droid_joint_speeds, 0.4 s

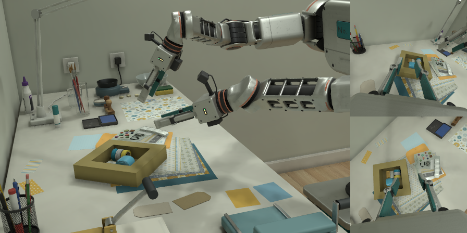R joints 93 10 -69 59 87 -123 -62, 796 -193 223, 42 -32 -85, -59 -81 1, 63. L joints 91 32 -94 89 35 -26 -112, 798 38 202, 74 -58 -34, -61 -79 0, 40. Torso joints 226. Camera 1069 1206 605, -24 -92 -31, -96 27 -6

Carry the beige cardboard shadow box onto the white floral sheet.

[0.05, -0.17, 0.01, -0.27, -0.07, 0.09, -0.09, 0.56, 0.00, 0.00, 0.00, 0.00, 0.00, 0.00, 0.00, 0.72, 0.000]
